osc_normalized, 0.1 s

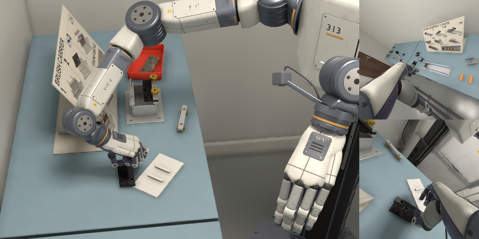R 429 -456 901, -2 9 -100, -66 75 8, 15, tips 17 25 107, 17 68 107, 6 43 74, -10 40 66, -21 39 59. L 630 68 1285, 0 0 -100, -100 0 0, 96, tips 15 12 123, 21 -106 124, 4 -106 125, -13 -107 122, -28 -104 102. Camera 1237 217 1998, -63 -40 -66, -52 85 -1

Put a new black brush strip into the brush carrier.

[-0.002, -0.003, -0.046, 0.000, 0.000, 0.000, 0.69, 0.000, 0.000, 0.000, 0.000, 0.000, 0.000, 0.000, 0.000, 0.000, 0.000, 0.000, 0.000, 0.000, 0.000, 0.000, 0.000, 0.000, 0.000, 0.000, 0.000, 0.000, -1.00, 0.000, 0.000, 0.000, 0.000, 0.000, 0.000, 0.000, 0.000, 0.000, 0.000, 0.000, 0.000, 0.000, 0.000, 0.000]
